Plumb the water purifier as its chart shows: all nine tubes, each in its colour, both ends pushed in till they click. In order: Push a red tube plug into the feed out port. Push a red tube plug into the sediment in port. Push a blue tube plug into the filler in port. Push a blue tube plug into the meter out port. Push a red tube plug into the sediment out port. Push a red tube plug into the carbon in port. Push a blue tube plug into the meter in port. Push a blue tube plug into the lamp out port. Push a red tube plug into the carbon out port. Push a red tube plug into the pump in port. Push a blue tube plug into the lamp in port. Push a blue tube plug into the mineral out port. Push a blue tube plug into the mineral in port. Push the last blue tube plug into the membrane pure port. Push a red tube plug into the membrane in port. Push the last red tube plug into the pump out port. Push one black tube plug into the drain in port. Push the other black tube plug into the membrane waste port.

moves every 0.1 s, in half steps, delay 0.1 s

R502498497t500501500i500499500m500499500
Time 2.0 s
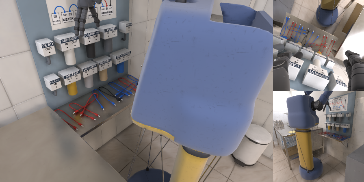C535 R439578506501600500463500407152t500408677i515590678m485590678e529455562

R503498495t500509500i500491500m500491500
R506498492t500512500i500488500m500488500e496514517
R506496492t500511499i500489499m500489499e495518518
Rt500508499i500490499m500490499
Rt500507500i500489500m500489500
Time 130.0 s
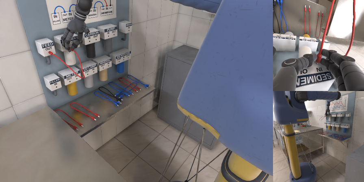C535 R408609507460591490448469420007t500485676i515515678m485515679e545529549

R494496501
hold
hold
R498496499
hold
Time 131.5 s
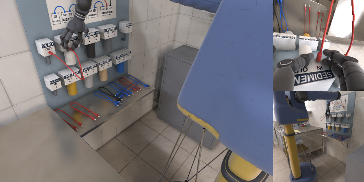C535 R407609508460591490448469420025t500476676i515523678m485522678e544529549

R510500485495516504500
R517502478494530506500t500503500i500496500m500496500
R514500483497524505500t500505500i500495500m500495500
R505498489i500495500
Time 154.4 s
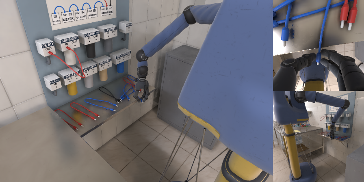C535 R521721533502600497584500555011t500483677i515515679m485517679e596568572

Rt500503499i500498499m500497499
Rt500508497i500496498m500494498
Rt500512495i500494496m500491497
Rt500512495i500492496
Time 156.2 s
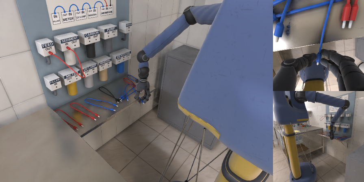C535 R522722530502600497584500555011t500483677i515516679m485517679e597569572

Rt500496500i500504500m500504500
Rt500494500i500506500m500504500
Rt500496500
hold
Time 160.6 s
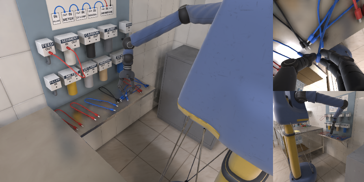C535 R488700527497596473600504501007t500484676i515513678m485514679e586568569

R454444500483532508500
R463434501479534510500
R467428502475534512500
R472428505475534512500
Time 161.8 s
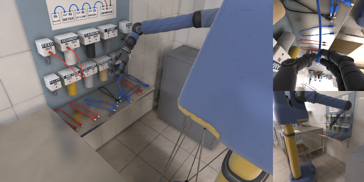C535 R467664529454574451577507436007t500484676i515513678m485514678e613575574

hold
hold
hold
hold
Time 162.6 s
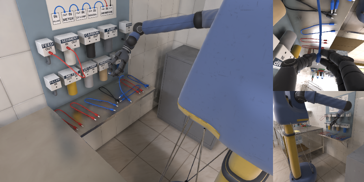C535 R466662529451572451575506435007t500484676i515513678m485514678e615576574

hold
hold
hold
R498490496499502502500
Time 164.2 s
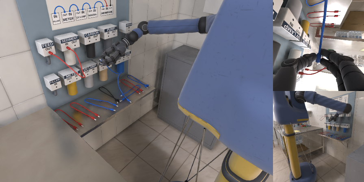C535 R453634521429545446563508423007t500484676i515513678m485514678e624584572

R480432484490506515500
R483440486491504513500
R485448487492504512500
R491462489493504510500
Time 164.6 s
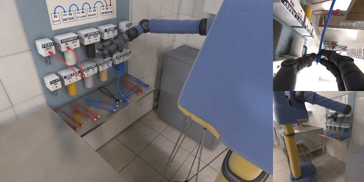C535 R448620519422532446559509420007t500484676i515513678m485514678e625588571

R494474491496502507500
R496490495
R498494496499500502500
hold
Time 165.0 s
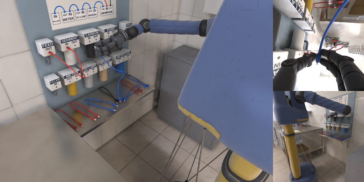C535 R447615518421528446558509419007t500484676i515513678m485514678e625589570

hold
hold
hold
hold
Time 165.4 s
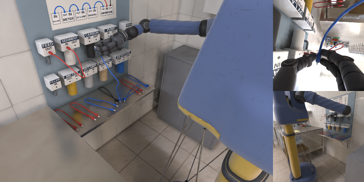C535 R447615518420528446558509419007t500484676i515513678m485514678e626589570

R499498497
hold
hold
hold
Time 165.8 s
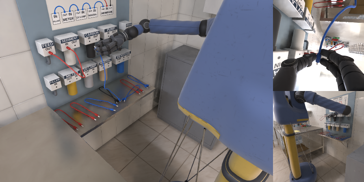C535 R447615518420527446558509419007t500484676i515513678m485514678e625589570

hold
hold
hold
hold
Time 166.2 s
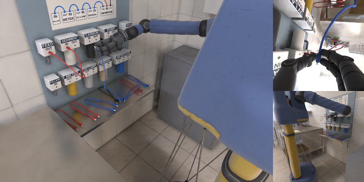C535 R447615518420527446558509419007t500484676i515513678m485514678e625589570

hold
hold
R502498494
R508496484499502497500
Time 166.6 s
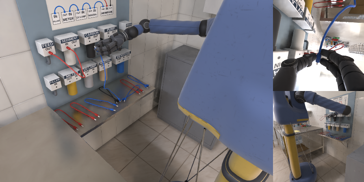C535 R447615518420527446558509419007t500484676i515513678m485514678e626589570

R517496471494504494500
R532494445491508489500
R548494422486512485500e537510496
R561492399482516480500e544512496
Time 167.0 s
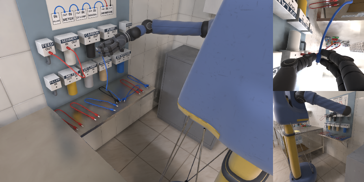C535 R453615508419530449553499415007t500484676i515513678m485514678e631591570

R570494386478518478500e539516492
R571492384480518477500
R568494384480516477500
R564498384477516477500
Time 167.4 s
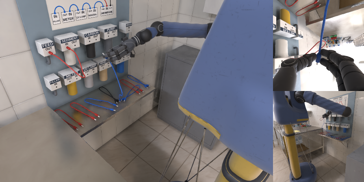C535 R468614485418536455539478411007t500484676i515513678m485514678e636594568

R557508387477516477500e494518491
R536526396477516477500
R511546406476516479500
R484574412476514479500
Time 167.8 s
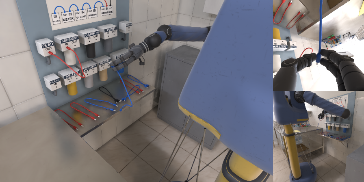C535 R476618466419541458525460412007t500484676i515513678m485514678e634598566

R467590420476512482500
R458598426475514483500
R455602427475516483500e459584439
R455602427475516483500
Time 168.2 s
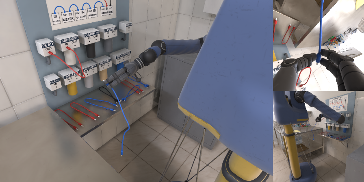C535 R470637450420544459510442419007t500484676i515513678m485514678e623615556

R454600433476514482500
R446588451478514483500
R435576475481512485500
R420554511485510487500
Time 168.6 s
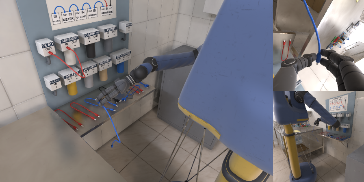C535 R459657437422547459494429430007t500484676i515513678m485514678e613631542

R407536541488508489500e443496491
R400522563491506492500e437478504
R394514575491506492500e432472505
R393510580492506490500e428470502
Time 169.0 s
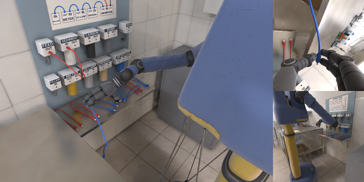C535 R439665447423549458485424437007t500484676i515513678m485514678e601632538

R394510578494506491500e426470498
R395510577494506491500e424470495
R395510577494506491500e419466491
R398504573497506486500e407456491
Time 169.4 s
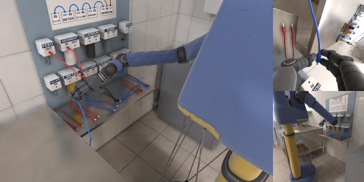C535 R417668463425551458478421443007t500484676i515513678m485514678e586626538

R404500568502508482500e399444489
R417492555507508478500e399434489
R433488542511506476500
R453488526511506481500
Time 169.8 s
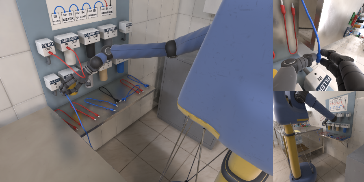C535 R396668478432563463464427442007t500484676i515513678m485514678e561612535

R474490514509504487500
R488494507506502492500
hold
R499498497501502498500
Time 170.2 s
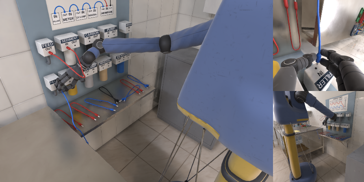C535 R393667481435568466459431440007t500484676i515513678m485514678e555607534

hold
hold
hold
hold
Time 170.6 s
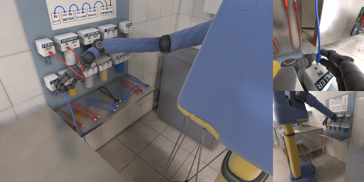C535 R392667481435569467458432440007t500484676i515513678m485514678e555607533

hold
hold
hold
hold
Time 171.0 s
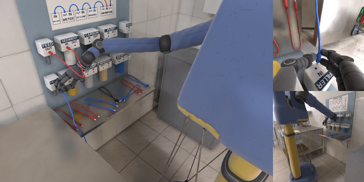C535 R393667481435569467458432440007t500484676i515513678m485514678e555607533

hold
hold
hold
hold
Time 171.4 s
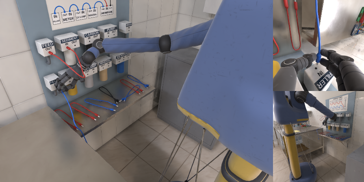C535 R393667481435569467458432440007t500484676i515513678m485514678e555607534

hold
R496498502
R493498507
R492496509
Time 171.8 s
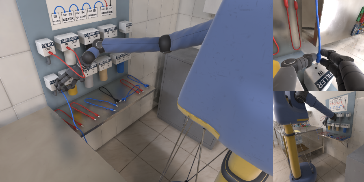C535 R392667481435569467458432440007t500484676i515513678m485514678e554606533

R493498507498502499500
R492498504
R493498503
R495498504
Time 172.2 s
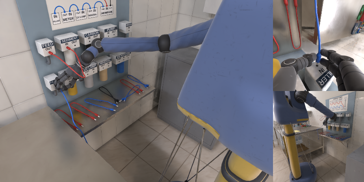C535 R390667484435569467457431441007t500484676i515513678m485514678e553605533

R495498504
R492498504
R491496503
R493498503
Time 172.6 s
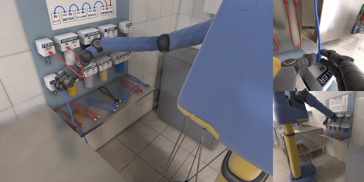C535 R389667485435569467457431441007t500484676i515513678m485514678e552605533

hold
hold
hold
hold
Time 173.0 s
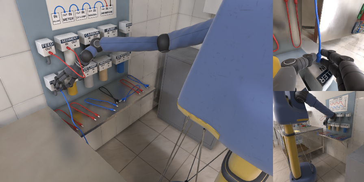C535 R389667485435569467457431441007t500484676i515513678m485514678e552605532

hold
hold
R497496501
hold
R497498501t500510496i500493497m500491497
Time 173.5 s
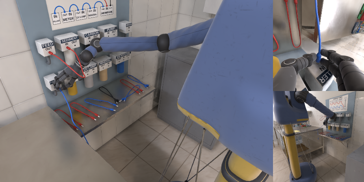C535 R388667485435569467457431441007t500484676i515513678m485514678e551605532

Rt500500499i500502499m500501499
Rt500493500i500508500m500507500
Rt500492500i500509500m500507499
Rt500493501m500507500
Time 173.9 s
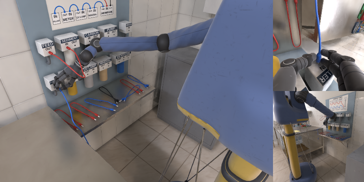C535 R388667486435569467457431441012t500482676i515516678m485517678e551604532

Rt500497500i500503500m500503500
hold
Rt500501500
R511498488499504502500
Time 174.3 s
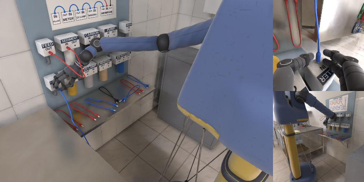C535 R388667486435569467457431441024t500476676i515522678m485523678e551604532

R519500479496510502500t500504500i500496500m500496500
R517502482t500505500m500495500
Rt500505500i500496500m500495500
Rt500505500i500495500m500495500
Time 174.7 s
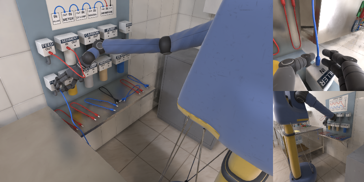C535 R391668483433567468456430444017t500480677i515519678m485519678e555608533

Rt500505500m500495500
Rt500505500i500495500m500495500
Rt500499500i500495500m500500499
Ri500495500m500500499
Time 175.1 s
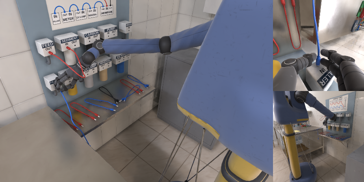C535 R391668483433567468455430444009t500484677i515514678m485516679e555608533

Ri500495500
Ri500495500
Ri500495500
Ri500494500
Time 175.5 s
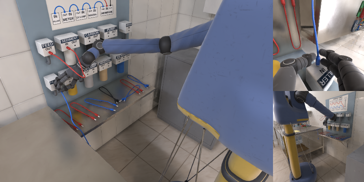C535 R391668483433567468455430444009t500482677i515509679m485516678e555608533

Ri500494500
Rt500504499i500497499m500498500
Rt500510496i500493496m500494498
Rt500516494i500489494m500489497
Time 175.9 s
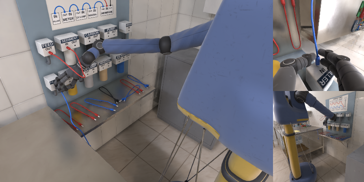C535 R391668483433567468455430444006t500483677i515507679m485515678e555608533

Rt500517493i500487494m500489496
hold
hold
hold
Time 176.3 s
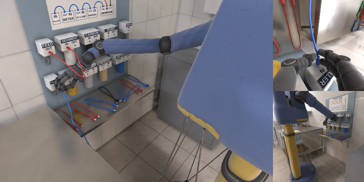C535 R391668483433567468455430444003t500484676i515506678m485514678e555608533

R499494497493502493500
R497490501486502485500
R492490504489502488500
R488494507
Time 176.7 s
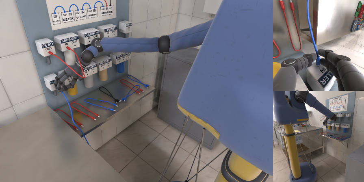C535 R390667484437569464450429450003t500484676i515506678m485514678e552606531

R486498510
R487496513500500500500
R488496511
hold
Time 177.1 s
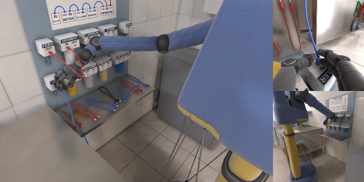C535 R389667485438570464450429450003t500484676i515506678m485514678e550605531

hold
hold
R498498499
R503498495
